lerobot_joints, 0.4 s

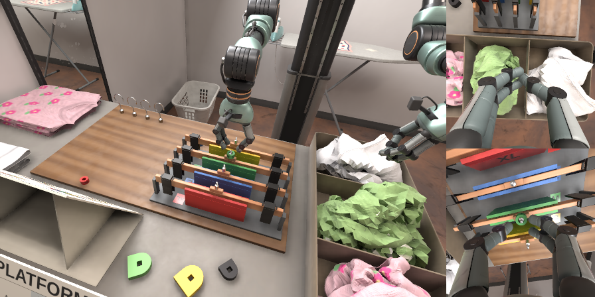R joints 39 -3 48 -3 -87 102, 614 -204 975, 1 0 -100, -17 -99 0, 26, tips 0 -22 146, 12 21 147, -12 21 147. L joints 32 5 68 30 -100 3, 587 181 1046, 1 -42 -91, -100 0 -1, 0, tips 0 6 144, 12 -3 146, -12 -3 146. Torso joints 937. Base. Camera 1125 -103 1397, -74 -18 -64, -29 95 6
{"right_j1.pos": 39.2, "right_j2.pos": -3.5, "right_j3.pos": 47.8, "right_j4.pos": -2.8, "right_j5.pos": -86.5, "right_j6.pos": 102.2, "right_grip.pos": 20, "right_thumb_x.pos": 0.0, "right_thumb_y.pos": -21.9, "right_thumb_z.pos": 145.8, "right_index_x.pos": 11.5, "right_index_y.pos": 21.3, "right_index_z.pos": 147.0, "right_middle_x.pos": -11.5, "right_middle_y.pos": 20.7, "right_middle_z.pos": 146.5, "left_j1.pos": 32.4, "left_j2.pos": 5.1, "left_j3.pos": 68.0, "left_j4.pos": 29.6, "left_j5.pos": -99.9, "left_j6.pos": 2.6, "left_grip.pos": 0, "left_thumb_x.pos": 0.0, "left_thumb_y.pos": 5.7, "left_thumb_z.pos": 144.0, "left_index_x.pos": 11.5, "left_index_y.pos": -3.1, "left_index_z.pos": 146.2, "left_middle_x.pos": -11.5, "left_middle_y.pos": -3.3, "left_middle_z.pos": 146.0, "t1.pos": 937.0, "forward.pos": 0.0, "left.pos": 0.0, "turn_left.pos": 0.0}

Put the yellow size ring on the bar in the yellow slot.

{"right_j1.pos": 29.9, "right_j2.pos": 0.2, "right_j3.pos": 65.9, "right_j4.pos": 0.6, "right_j5.pos": -95.3, "right_j6.pos": 101.3, "right_grip.pos": 24, "right_thumb_x.pos": 0.0, "right_thumb_y.pos": -24.5, "right_thumb_z.pos": 145.7, "right_index_x.pos": 11.5, "right_index_y.pos": 22.9, "right_index_z.pos": 147.0, "right_middle_x.pos": -11.5, "right_middle_y.pos": 23.2, "right_middle_z.pos": 146.5, "left_j1.pos": 32.3, "left_j2.pos": 5.1, "left_j3.pos": 68.2, "left_j4.pos": 29.6, "left_j5.pos": -99.9, "left_j6.pos": 2.6, "left_grip.pos": 0, "left_thumb_x.pos": 0.0, "left_thumb_y.pos": 5.4, "left_thumb_z.pos": 143.5, "left_index_x.pos": 11.5, "left_index_y.pos": -2.1, "left_index_z.pos": 145.8, "left_middle_x.pos": -11.5, "left_middle_y.pos": -2.1, "left_middle_z.pos": 145.5, "t1.pos": 936.9, "forward.pos": -0.1, "left.pos": 0.1, "turn_left.pos": 0.0}
